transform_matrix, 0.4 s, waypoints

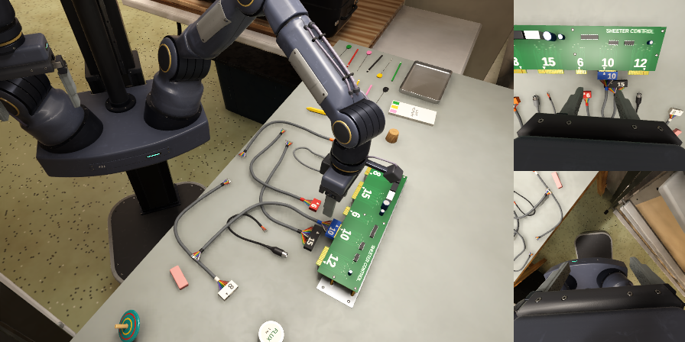R 308 -94 333, 0 0 -100, 0 -100 0, 110. L 533 425 111, 0 0 -100, 58 -81 0, 58. Camera 911 113 739, -62 21 -76, 32 95 0
right matrix: 1.000 -0.001 -0.003 0.308 -0.001 -1.000 -0.001 -0.094 -0.003 0.001 -1.000 0.333; gripper: 0.110
left matrix: 0.813 0.582 -0.002 0.533 0.582 -0.813 0.003 0.425 0.000 -0.004 -1.000 0.111; gripper: 0.058

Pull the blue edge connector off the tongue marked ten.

right matrix: 1.000 -0.001 -0.003 0.308 -0.001 -1.000 0.000 -0.094 -0.003 0.000 -1.000 0.334
left matrix: 0.773 0.634 0.001 0.556 0.634 -0.773 0.005 0.420 0.004 -0.003 -1.000 0.094
